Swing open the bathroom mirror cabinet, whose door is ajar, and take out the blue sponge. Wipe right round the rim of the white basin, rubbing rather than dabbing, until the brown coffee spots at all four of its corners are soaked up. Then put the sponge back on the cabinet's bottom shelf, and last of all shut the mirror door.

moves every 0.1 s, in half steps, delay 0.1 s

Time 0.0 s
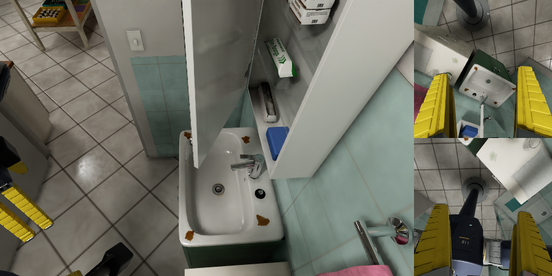C553 R457607246500600500566500425110e507581184 L415605293500600500434500575110e371585356

hold
L524506506500474494500e496498499
L563516515501436484500e510504501
L589522522502410477500e530516500
L596522526502404474500e544522500
L596522526502402474500e549522497
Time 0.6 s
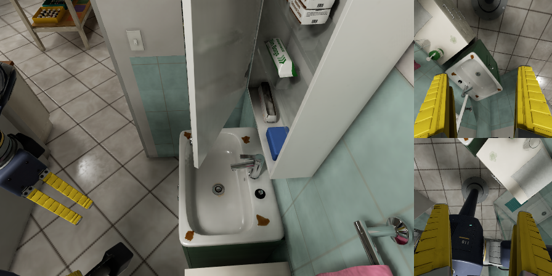C553 R457607246500600500566500425110e507581184 L429609297511599504407509535110e373587356

L594522525502402474500e552518491
L596524524500402473500e555520488
L596524524498404470500e552514485
L597524525495404468500e548512484
L597522525493406463500e546512483
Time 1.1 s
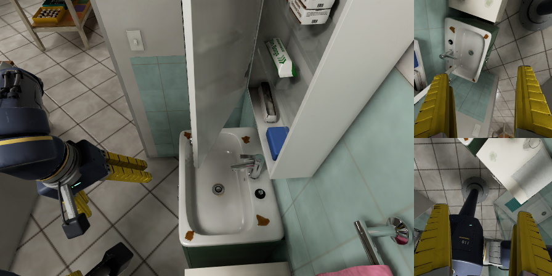C553 R457607247500600500566500425110e507581184 L454615303524595519419530450110e387591353

L597524525490408461500e546516483
L596522526490408458500e546520483
L594522525487410455500e549524483
L596524524486412451500e547522481
L596524526485414448500e546516477
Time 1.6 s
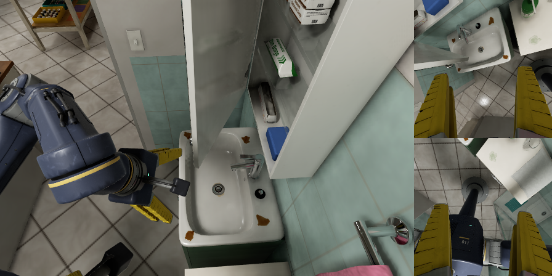C553 R457607246500600500566500425110e507581184 L480621310534587534498537407110e400595348

L594522525485416448500e541502467
L594522528487418447500e538486459
L595522533488418448500e538476451
L581522548493436455500e530482459
L563518564500462467500e513490480
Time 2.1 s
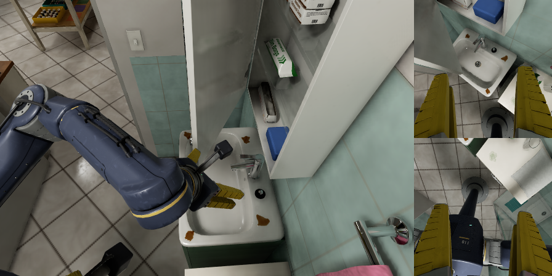C553 R457607246500600500566500425110e507581184 L505627318538576553575509434110e412594338

L545514578506482479500e501504501
L535512582509494487500e495514514
L526510563508500491500e493512516
L511504529
hold
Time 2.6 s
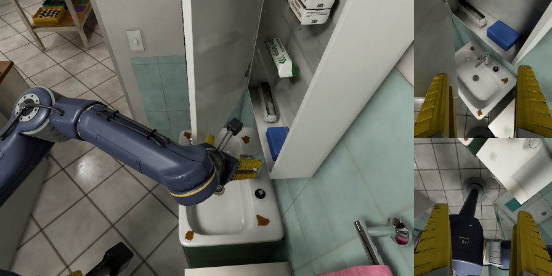C553 R457607247500600500566500425110e507581184 L515630336541568561583500444110e413595337

L500500500
hold
hold
L475500509501502499500
L448498520
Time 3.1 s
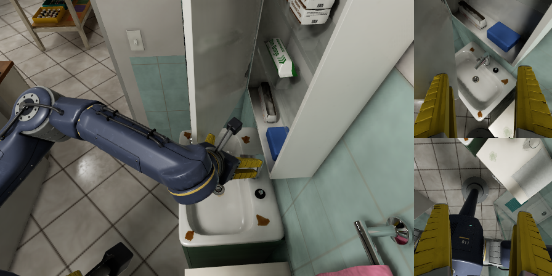C553 R457607246500600500566500425110e507581184 L515630336542567561583500444110e413595337

L435496529501504499500
L432498532503506500500
L424500541503506500500
L414500551501508499500
L412500560501508499500
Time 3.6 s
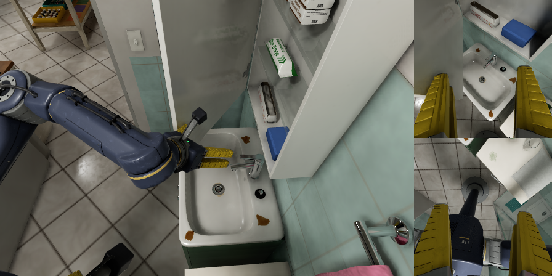C553 R457607246500600500566500425110e507581184 L496630345546565561580500440110e396594350

L413500564504508498500
L419500569504508498500
L423500573501508499500
L426500579501508499500
L431500583503510497500
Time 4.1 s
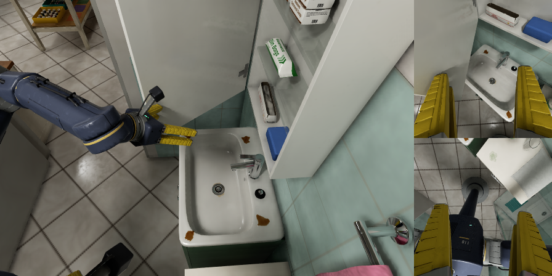C553 R457607246500600500566500425110e507581184 L474630364552562559575500434110e368600364

L436500586503510497500
L442500591503508497500
L448500594503508497500
L454500594504508496500e425538510
L465500582503508497500
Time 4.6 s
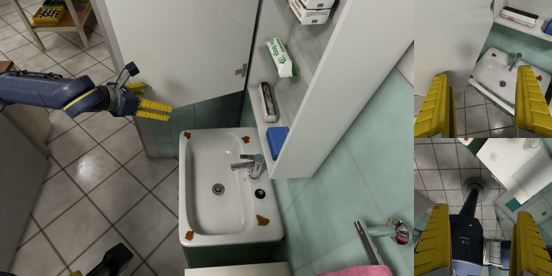C553 R457607246500600500566500425110e507581184 L458630387559559556569500427110e342612372

L474500569503506497500
L480500563503504497500
L481500559503504497500
L489500536
hold
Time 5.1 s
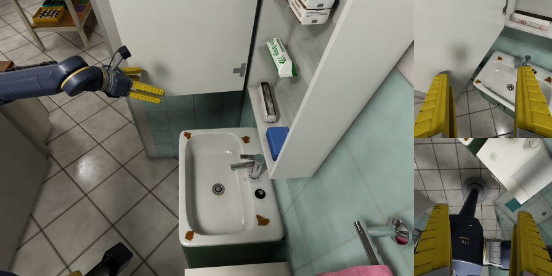C553 R457607247500600500566500425110e507581184 L451630405563556554565500424110e331619373

hold
L500500500
hold
L510502495500502500500
L542506473500510497500
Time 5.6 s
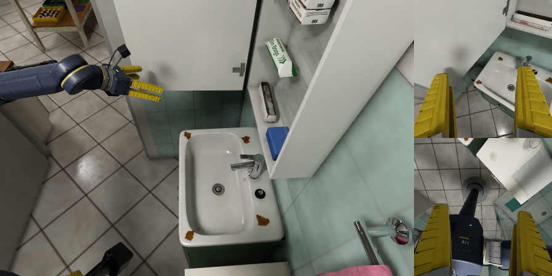C553 R457607246500600500566500425110e507581184 L451630406563556554564500424110e330620373

L575514452501518496500
L590518445501520496500e557500504
L590516445503522494500
L589516443503522494500
L589518443503522494500
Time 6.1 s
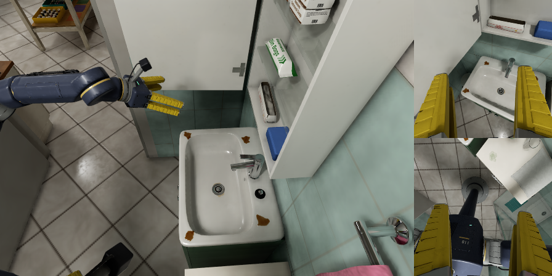C553 R457607246500600500566500425110e507581184 L472633393573553543551499414110e342620374

L590516442503522494500
L589516443501522496500e566510496
L589516443501522496500e568508492
L589516443503520494500e569514491
L587516442503520494500e570518489
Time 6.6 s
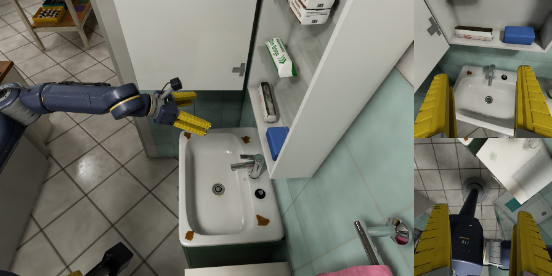C553 R457607246500600500566500425110e507581184 L496638378582549528533499406110e361623373

L589518443503522494500e570520486
L589518446503522494500e573520483
L589516449501520493500e574520479
L588516462501514496500
L585518476500510497500
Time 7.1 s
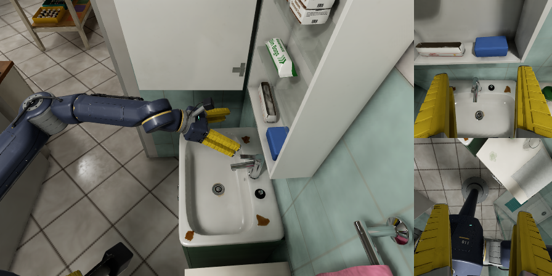C553 R457607246500600500566500425110e507581184 L520643363588545513515500401110e381627369

L585520491
L575518502
L545510504501500499500
hold
hold
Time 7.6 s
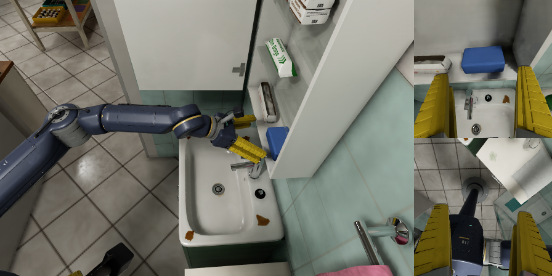C553 R457607246500600500566500425110e507581184 L537647361589544510511500401110e399631361

hold
L526510502500502500500
L548518504500506500500
L557522504500506500500
L548516504501504499500
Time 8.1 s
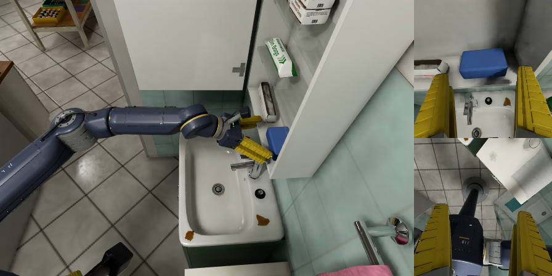C553 R457607246500600500566500425110e507581184 L544649362589544507508500400110e404633358

L540512504
L537508504
L535508503
L531506502
L518504501
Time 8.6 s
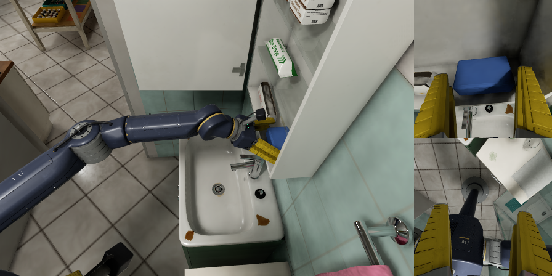C553 R457607246500600500566500425110e507581184 L554652363590544506507500400110e415636350

hold
hold
L499500501500500500460
L500500500500500500460
L500500500500500500460
hold
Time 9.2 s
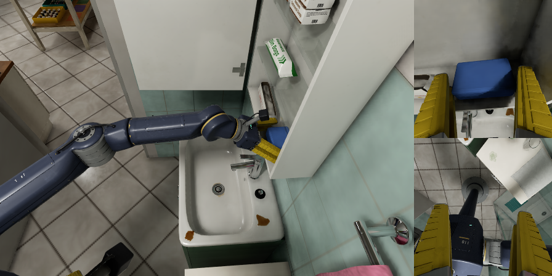C553 R457607246500600500566500425110e507581184 L556652363590544507507500400110e418637348

hold
L500500500500500500460
L500500500500500500490
L500500500500500500490
L500500500500500500490
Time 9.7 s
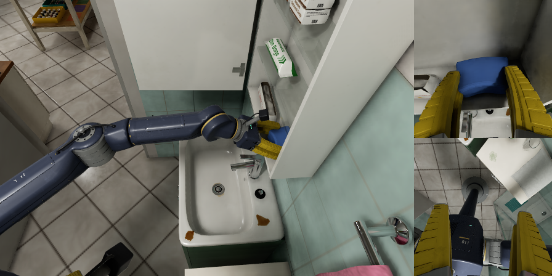C553 R457607246500600500566500425110e507581184 L556652363590544507507500400072e418637348

L501500501500500500490
L500500500500500500490
L500500500500500500490
L500500500500500500490
L500500500500500500490
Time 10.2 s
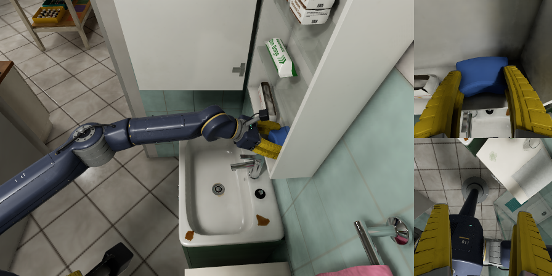C553 R457607246500600500566500425110e507581184 L556652363590544507507500400072e418637348

L500500500500500500490
L500500500500500500490
L500500500500500500490
L500500500500500500490
hold
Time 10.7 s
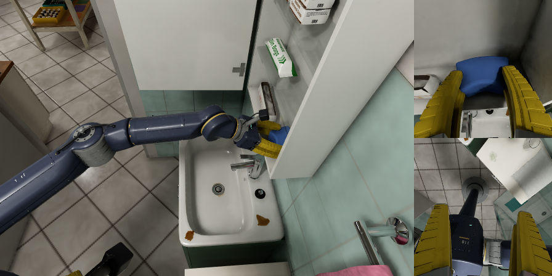C553 R457607246500600500566500425110e507581184 L556652363590544507507500400069e418637348

hold
hold
hold
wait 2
Le501490499
Le499480499
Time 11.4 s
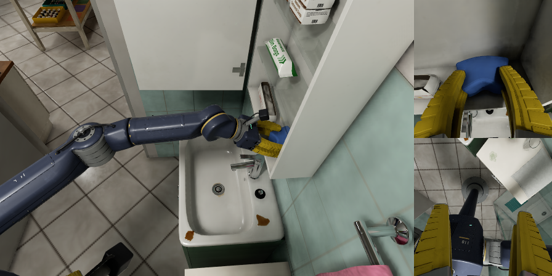C553 R457607246500600500566500425110e507581184 L556652363590544507507500400060e418637348

Le499474499
Le500474497
Le501472496
L496494499
L483476498
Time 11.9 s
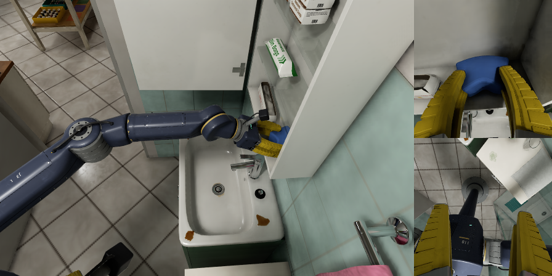C553 R457607246500600500566500425110e507581184 L556652363590544507507500400060e417630348

L459468497e457458528
L428476495
L405490493
L395498495
L396506488497504500500
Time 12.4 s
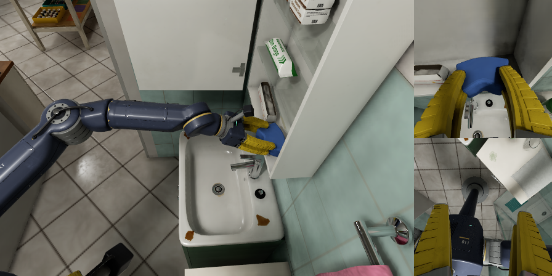C553 R457607246500600500566500425110e507581184 L542647362590543507508501400060e402620357

L400520478496512499500
L421534467493520496500
L452548458490528493500
L480560448488532489500
L497570445487532485500
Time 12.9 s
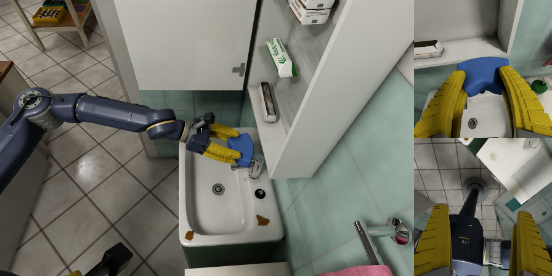C553 R457607246500600500566500425110e507581184 L520653355591540494495496400060e380624369

L505578447484526479500
L517586450481518477500
L527590451482508478500e521634487
L537590458485498481500
L540584463490492485500
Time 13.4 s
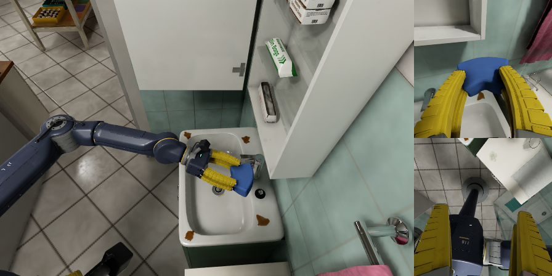C553 R457607247500600500566500425110e507581184 L522674342593522472475485404060e381655369

L537578472493488493500e552486480
L535566480496486496500e557462480
L538568486499484501500e564466472
L543584486502480507500e578474460
L549590488505476513500e589474449
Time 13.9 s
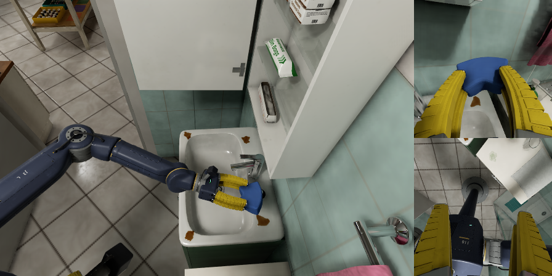C553 R457607246500600500566500425110e507581184 L532694334597514480483480403060e395657363

L552594491506476517500e594478440
L549592494508476521500
L548590495509476525500
L547586497511478529500e586490419
L545582498512480531500e579502418
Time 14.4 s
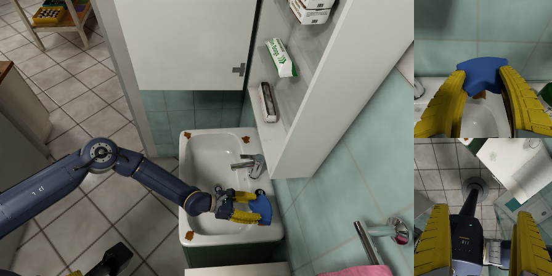C553 R457607246500600500566500425110e507581184 L545718332596529502506485401060e418653347

L542582499511480532500e577508408
L541582497511480532500e580514394
L532562495509484525500e566510403
L517528494
hold
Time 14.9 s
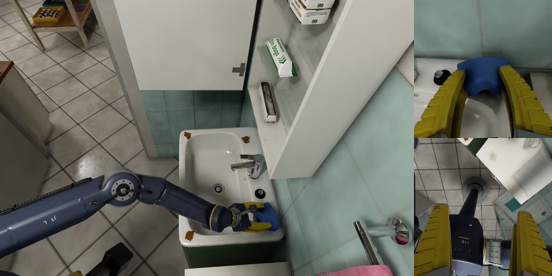C553 R457607246500600500566500425110e507581184 L556739332583551520524499403060e437658324

hold
hold
hold
hold
L488524489500504503500e488524513
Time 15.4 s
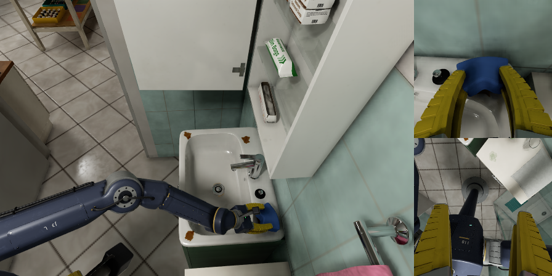C553 R457607246500600500566500425110e507581184 L556740332582553522525500403059e439657322

L478544482500508503500e474546528
L470536502e465544541
L475510524e466524542
L504502520499496499500e490520507
L527502500499494499500e513524474
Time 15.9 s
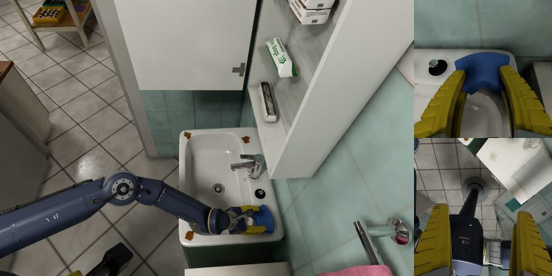C553 R457607246500600500566500425110e507581184 L551746332582554519522501403059e433664329

L506502473500504500500e496516499
L465502456500516500500
L426500456500524500500
L406500454500530500500
L397498458499532499500
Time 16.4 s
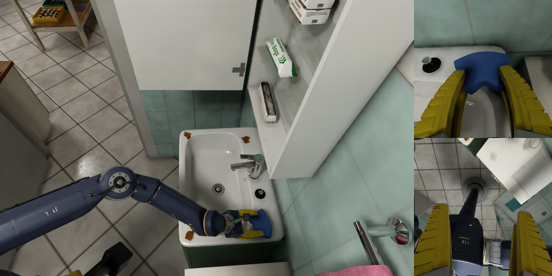C553 R457607247500600500566500425110e507581184 L546746326583554513515500401059e427666335

L393500466499532499500
L390500477499530499500
L388500486499526501500
L387500493499526501500
L388500494499526499500
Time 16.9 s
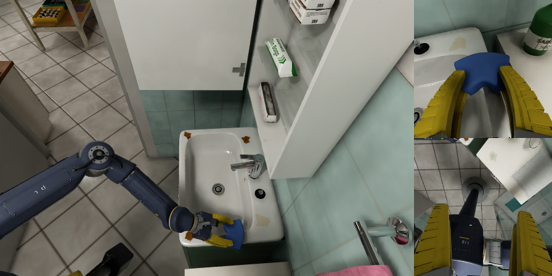C553 R457607246500600500566500425110e507581184 L518746318584553491489501401059e405665356

L387500495499526499500
L385500494499526501500
L385500494499526501500
L391500497499524499500
L407502512500516500500
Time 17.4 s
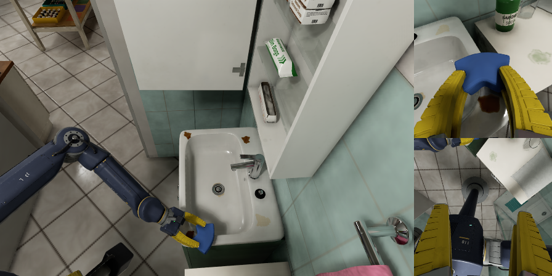C553 R457607246500600500566500425110e507581184 L488746316580553473468500405059e379665369

L436500525499506501500
L485498530499496501500
L523500522499490501500
L525500491500498500500
L503500467500510500500
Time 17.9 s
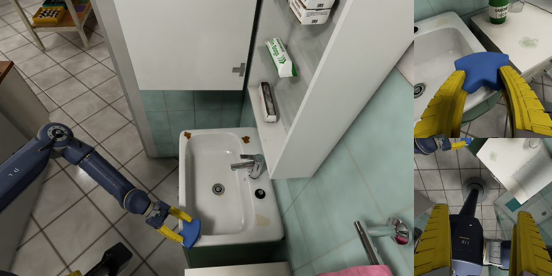C553 R457607246500600500566500425110e507581184 L477746322579553470465500406059e367665372

L475500485
L460500523500500500500
L458502565500488500500
L468500596500476500500
L478500611500470500500
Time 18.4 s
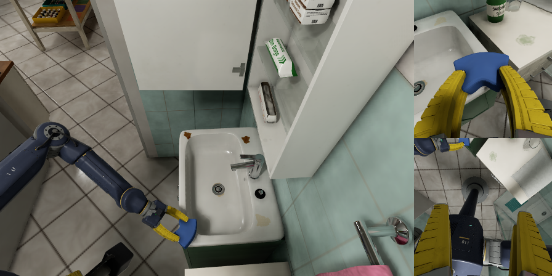C553 R457607246500600500566500425110e507581184 L472746324579553470465500407059e361665373

L484500611500468500500
L488502612500466500500
L491500615500466500500
L491500612500466500500
L491500612501466499500
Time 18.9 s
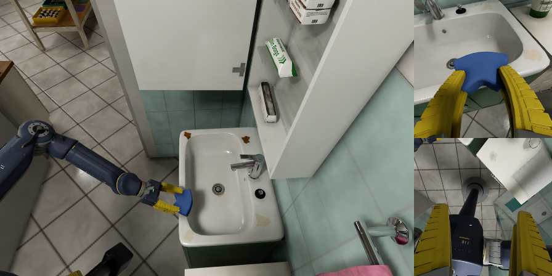C553 R457607246500600500566500425110e507581184 L467746354584553494493500400059e349665375

L491500612501466499500
L491500606500466500500
L494500565500478500500
L498500523
hold
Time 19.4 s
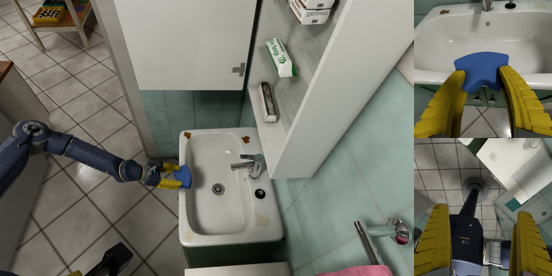C553 R457607246500600500566500425110e507581184 L465746381583553517521499402059e346664375

hold
hold
hold
L501502499
L503502497
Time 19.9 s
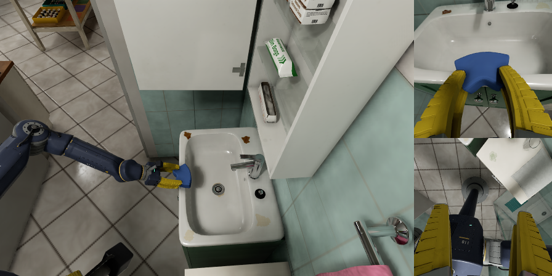C553 R457607246500600500566500425110e507581184 L465746381583553518521500402059e346664375

hold
hold
hold
L497500544500486500500
L495500588500474500500
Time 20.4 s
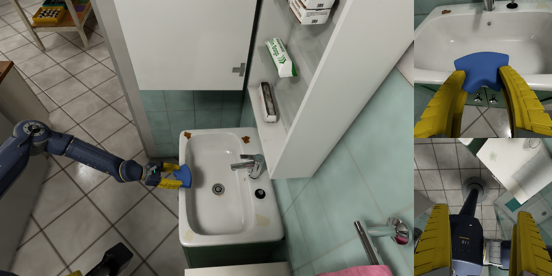C553 R457607246500600500566500425110e507581184 L465746381583553518521500402059e346665375

L495500608500468500500
L494500606501468501500
L494500606501468501500
L495500608500468500500
L497500606500468500500
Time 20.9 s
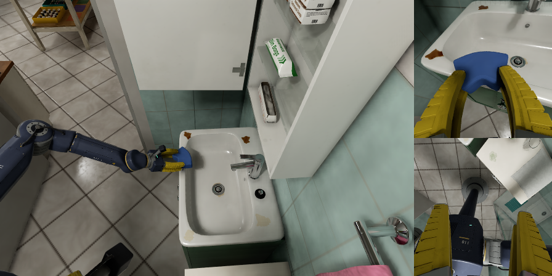C553 R457607246500600500566500425110e507581184 L464746407575553539546500411059e350664375

L497498606501466501500
L502500603501466501500
L509502602501468501500
L519500591501470501500
L527500574501476501500
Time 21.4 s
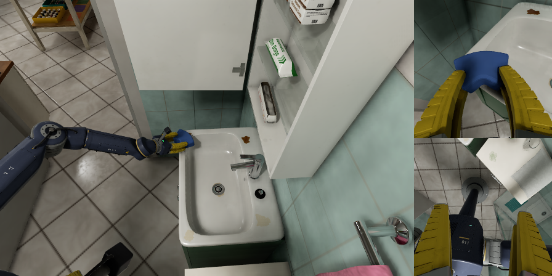C553 R457607246500600500566500425110e507581184 L464746435561553559570500428059e363665373

L538498535500486500500
L541500500500496500500
L516500474501506501500
L482502469501508501500
L467500500500502500500
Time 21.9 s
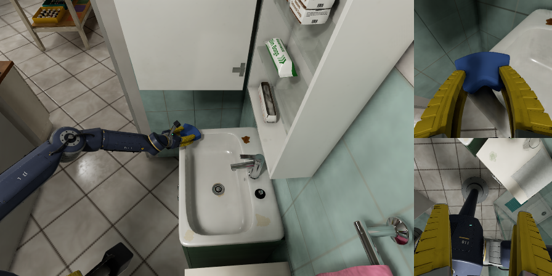C553 R457607246500600500566500425110e507581184 L472746442555553564576500435059e376666369

L478500526500492500500
L498500528503482497500
L512500511507476496500
L508500494510470495500
L501498484511470494500
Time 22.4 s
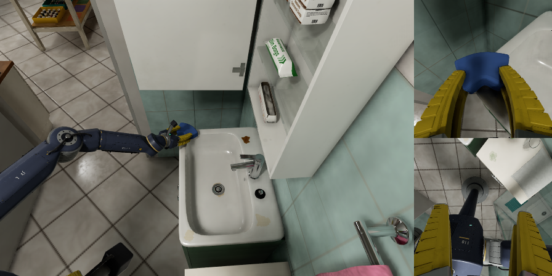C553 R457607246500600500566500425110e507581184 L468746445550551570582500442059e375668369

L497498486507480496500
L497500494504492498500
hold
hold
L501500501500500500540
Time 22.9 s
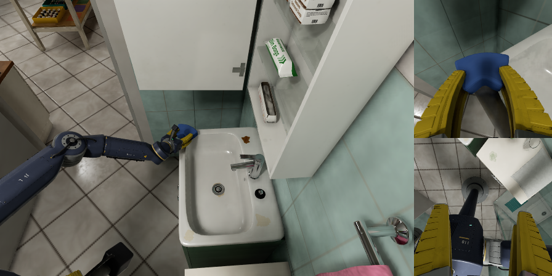C553 R457607246500600500566500425110e507581184 L468745443540545580589500455059e377671368

L501500501500500500540
L500500500500500500540
L499500499500500500540
L500500500500500500540
L500500500500500500531
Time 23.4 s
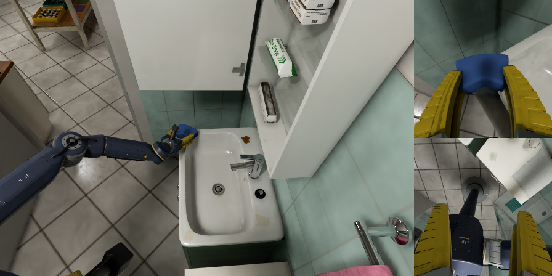C553 R457607246500600500566500425110e507581184 L468745443540545580589500455079e378672368

hold
hold
hold
hold
hold
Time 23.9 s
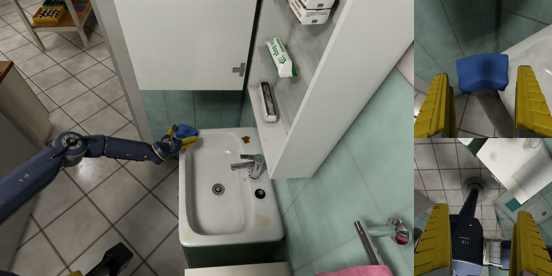C553 R457607246500600500566500425110e507581184 L468745443540545580589500455110e378672368

hold
L500500503
hold
L500500500
hold
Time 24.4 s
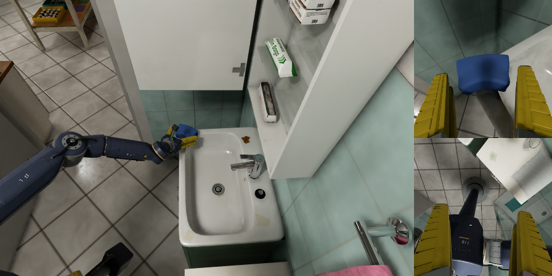C553 R457607246500600500566500425110e507581184 L468745443540545580589500455110e378672368

hold
L491476481
L480454460500500500468e456458524
L479444453e453452524
L490444449
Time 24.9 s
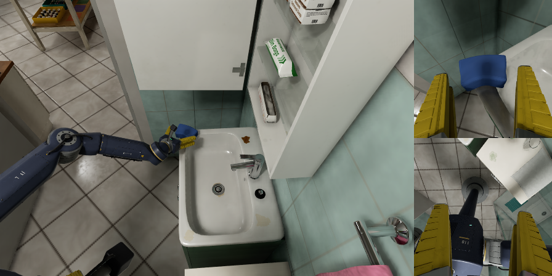C553 R457607246500600500566500425110e507581184 L466740439540545580589500455110e373667370

L512436446501502499500
L533426441503504497500
L546424439504504498500
L550424437504504498500
L552424439506504497500e527466498
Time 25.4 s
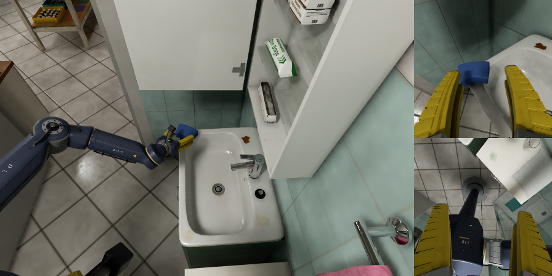C553 R457607246500600500566500425110e507581184 L470723424543543579588500453078e368658373

L552426439504504496500e530464495
L552426439503504497500
L549424439504504498500
L549424439506504497500
L552426439506506497500
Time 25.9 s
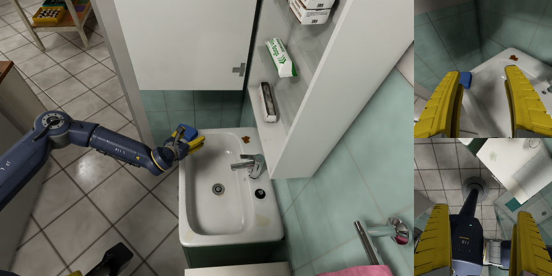C553 R457607246500600500566500425110e507581184 L484702407547539579586500449078e376649372

L550426440504504498500
L550426440504504498500e543462483
L552424439506504497500e545462481
L549424439506504497500e543464480
L549426439503504497500e545464479
